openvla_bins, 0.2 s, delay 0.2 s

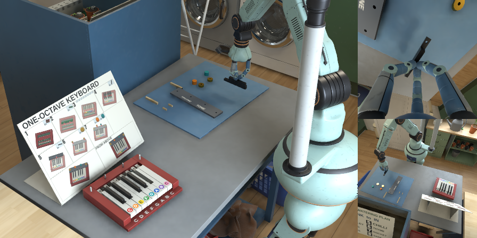R 250 -183 2013, -2 81 59, 65 -44 62, 0, tips 0 -11 146, 5 3 146, -6 3 146. Base. Camera 1140, 1 -81 -59

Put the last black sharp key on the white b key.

105 148 99 128 128 128 0 128 128 128 128 128 128 128 128 128 128 128 128
